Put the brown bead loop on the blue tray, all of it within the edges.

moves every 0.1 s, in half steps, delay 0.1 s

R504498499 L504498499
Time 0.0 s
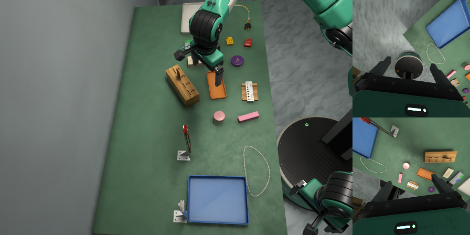C562 R503689390500600500440500580110e556624466 L568701276501600500440500580110e649656232

R504498501
R501498504499502502500
R497498512 L502498501
R494498521501504504500
R490498528500508508500e510502515
R486500533499510510500e513504520
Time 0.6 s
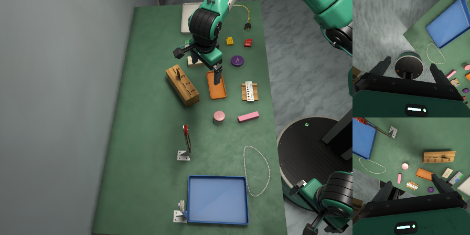C562 R501689393498600500443499582110e557625470 L568701276501600500440501580110e649656232

R486500542497510510500e514510525
R482504549497510510500e516514530
R481506553499512512500e516516532
R480510555498514514500e517522536
R482514555496514513500e520526539
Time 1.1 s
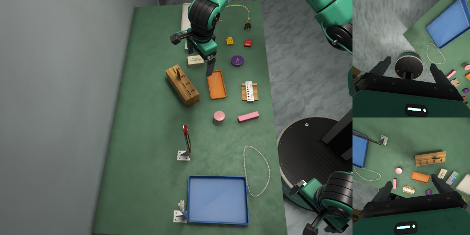C562 R496691405488599498452496587110e563629480 L568700276501600500440501580110e649656232

R482518555496514513500e518532539
R483522551496514513500e516538538
R483528545494512515500e517542536
R484532541494512515500e515548536
R484534533494510515500e509554532
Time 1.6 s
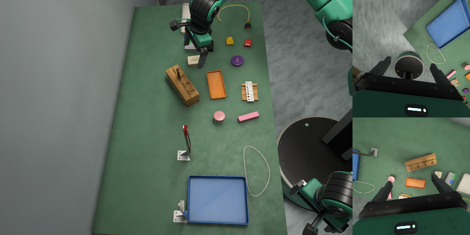C562 R491697418476597495462495592110e567638489 L568701276501600500440501580110e649656232

R488538521492508514500e505556526
R489542509492506514500e502562523
R489542495492504514500e493570517
R489540480490500514500e488572511
R489536468490498514500e482570503
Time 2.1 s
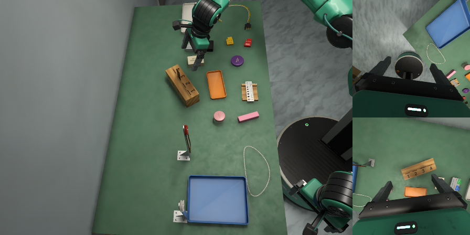C562 R486710422462592489469499595110e569657497 L568701276501600500440501580110e649656232

R492532456489496516500e482566499
R493528444489494516500e474568490
R495520432489492516500e470564487
R497514424491490518500
R499506418491488518500
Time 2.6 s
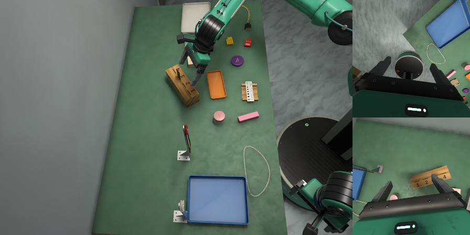C562 R483717409452585479465503593110e564671496 L568701276501600500440501580110e649656232

R502500413489488518500e465544471 Le499502502
R505492412489486518500e463534470
R509484411491484518500e464526467
R512484416493486517500e464520467
R515480421493486517500e466514465
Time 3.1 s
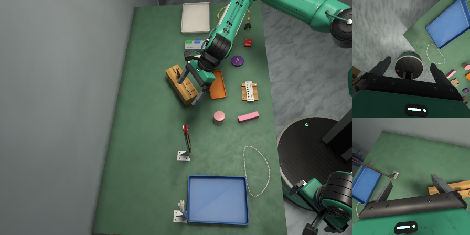C562 R483717386443574465453505588110e556680489 L568700276501600500440501580110e649656232

R516476423493486517500e468510466
R518476432494486515500e472510467
R518476439494488513500e475504472
R518478447495488511500e477500471
R515478454495490511500e481500474
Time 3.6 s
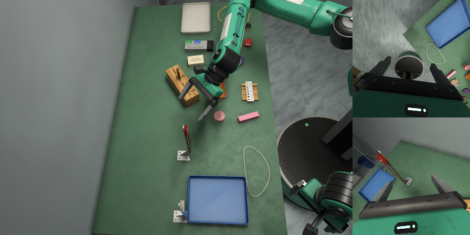C562 R487712366438564454442503581110e548683481 L568701276501600500440501580110e649656232

R514482465497492510500e485498481
R513486470498494508500e486496483
R510488480499496504500
R507492490499498502500
hold
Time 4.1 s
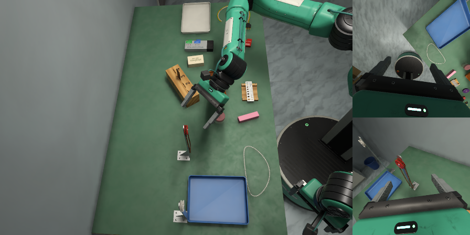C562 R490708357437558448436500577110e545682476 L568701276501600500440501580110e649657232

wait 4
R504496499
hold
R504494499
R504496499
hold
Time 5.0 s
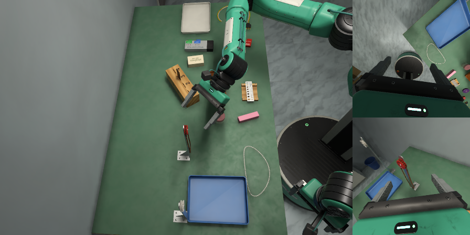C562 R490708356437558447436500577110e545682476 L568701276501600500440501580110e649657232

R501500498500498500460
R492508485500498500460
R483518472499498502460
R479522465499498502460
R481522465500498500460
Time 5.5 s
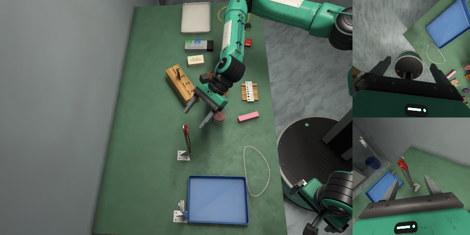C562 R487711352438557446435500576060e542684472 L568701276501600500440501580110e649657232

R485516473500498500479
R490512483
R496504491
hold
hold
